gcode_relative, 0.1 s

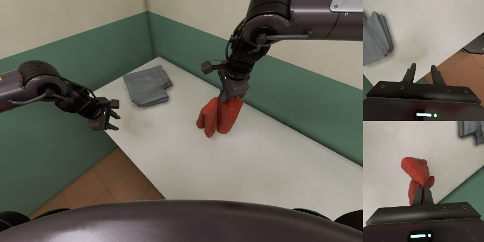R 481 -146 284, 17 3 -99, 97 19 17, 4. L 457 276 162, 26 -14 -96, -97 -1 -26, 40. Base. Head 0 54. Camera 128 1 637, 58 0 -82, 0 -100 0

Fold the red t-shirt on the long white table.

T1 G91 G1 X0.0 Y0.0 Z0.0 A0.0 B0.0 C0.0 S0.7
